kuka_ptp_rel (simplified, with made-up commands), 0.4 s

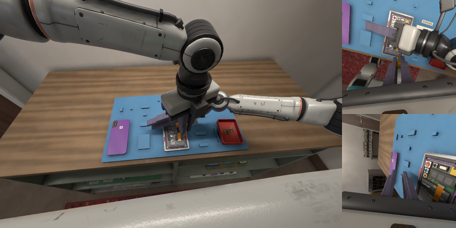R joints 61 46 -89 105 -57 27 -157, 415 28 55, 5 90 -44, -2 -44 -90, 20. L joints 110 -2 -103 97 108 -75 116, 340 -81 131, 0 0 -100, 36 -93 0, 10. Torso joints 397. Base. Head -8 54. Camera 142 -10 496, 58 -8 -81, -13 -99 0

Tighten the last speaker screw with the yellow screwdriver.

R: PTP_REL {A1 0.19, A2 0.07, A3 -0.05, A4 0.15, A5 -0.04, A6 -0.01, A7 0.21}
L: PTP_REL {A1 -4.15, A2 0.65, A3 3.81, A4 -0.69, A5 -3.49, A6 -4.26, A7 -50.75}
L: GRIP(0.0)
SET_torso({t1 -1.2})
